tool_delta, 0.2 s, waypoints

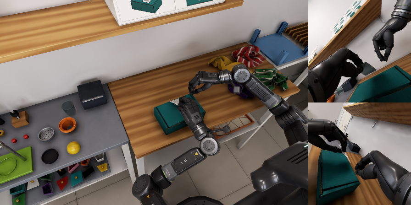R 191 713 587, -52 85 -9, -85 -50 18, 0, tips 15 41 124, 23 50 125, 7 50 125, -9 42 61, -21 40 55. L 137 692 504, -38 50 78, 22 87 -45, 0, tips 15 -43 123, 23 -54 125, 7 -55 124, -11 -42 56, -22 -42 51. Base. Camera 833, 1 81 59, 100 -1 0

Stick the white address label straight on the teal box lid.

R500501501500500500501t500503499i500499499m500499499r500500500l500500500 L503501501500500500500t500494498i499503499m500503498r500500500l501500500 B500500500
